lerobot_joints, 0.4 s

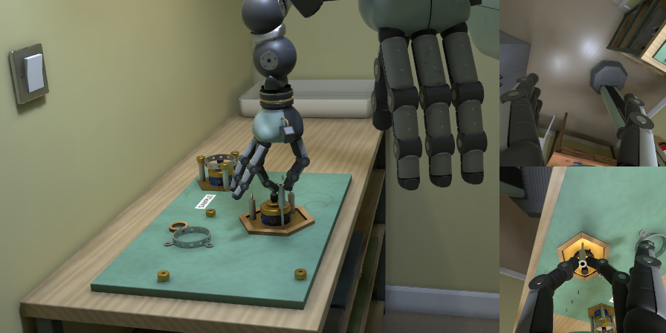R joints 88 51 -110 121 -72 -12 149, 411 -238 111, 0 0 -100, 99 17 0, 7, tips 0 -14 145, 23 88 140, 0 11 147, -23 83 143. L joints 0 130 4 126 -66 34 -135, 379 412 382, 0 0 -100, 0 -100 0, 126, tips 0 76 145, 23 -74 147, 0 -74 147, -23 -74 147. Torso joints 858. Base. Camera 543 924 540, -6 -95 -32, -99 9 -6
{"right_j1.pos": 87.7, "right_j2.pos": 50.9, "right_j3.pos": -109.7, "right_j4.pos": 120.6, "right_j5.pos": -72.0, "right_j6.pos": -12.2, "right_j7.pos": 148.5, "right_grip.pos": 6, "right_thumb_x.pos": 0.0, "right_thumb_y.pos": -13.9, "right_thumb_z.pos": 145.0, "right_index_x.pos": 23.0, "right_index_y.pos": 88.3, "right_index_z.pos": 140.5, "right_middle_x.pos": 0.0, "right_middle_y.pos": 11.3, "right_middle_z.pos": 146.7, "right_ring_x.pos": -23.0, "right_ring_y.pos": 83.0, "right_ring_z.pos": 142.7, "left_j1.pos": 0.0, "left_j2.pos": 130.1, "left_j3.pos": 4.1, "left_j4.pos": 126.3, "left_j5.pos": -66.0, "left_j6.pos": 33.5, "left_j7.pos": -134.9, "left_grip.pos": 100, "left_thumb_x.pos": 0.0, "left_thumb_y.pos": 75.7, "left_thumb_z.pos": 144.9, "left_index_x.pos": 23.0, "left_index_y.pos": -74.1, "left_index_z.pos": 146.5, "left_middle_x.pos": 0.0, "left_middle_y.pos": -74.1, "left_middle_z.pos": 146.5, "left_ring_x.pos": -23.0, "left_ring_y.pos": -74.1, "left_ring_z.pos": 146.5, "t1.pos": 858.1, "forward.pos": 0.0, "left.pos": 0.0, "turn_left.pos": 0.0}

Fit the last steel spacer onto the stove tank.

{"right_j1.pos": 86.0, "right_j2.pos": 50.3, "right_j3.pos": -110.8, "right_j4.pos": 118.9, "right_j5.pos": -70.0, "right_j6.pos": -13.8, "right_j7.pos": 147.1, "right_grip.pos": 0, "right_thumb_x.pos": 0.0, "right_thumb_y.pos": -7.7, "right_thumb_z.pos": 142.6, "right_index_x.pos": 23.0, "right_index_y.pos": 91.6, "right_index_z.pos": 138.0, "right_middle_x.pos": 0.0, "right_middle_y.pos": 1.4, "right_middle_z.pos": 142.9, "right_ring_x.pos": -23.0, "right_ring_y.pos": 82.7, "right_ring_z.pos": 142.8, "left_j1.pos": -0.1, "left_j2.pos": 130.1, "left_j3.pos": 4.1, "left_j4.pos": 126.2, "left_j5.pos": -66.0, "left_j6.pos": 33.5, "left_j7.pos": -134.9, "left_grip.pos": 100, "left_thumb_x.pos": 0.0, "left_thumb_y.pos": 75.7, "left_thumb_z.pos": 144.9, "left_index_x.pos": 23.0, "left_index_y.pos": -74.1, "left_index_z.pos": 146.5, "left_middle_x.pos": 0.0, "left_middle_y.pos": -74.1, "left_middle_z.pos": 146.5, "left_ring_x.pos": -23.0, "left_ring_y.pos": -74.1, "left_ring_z.pos": 146.5, "t1.pos": 858.5, "forward.pos": 0.0, "left.pos": 0.1, "turn_left.pos": 0.0}
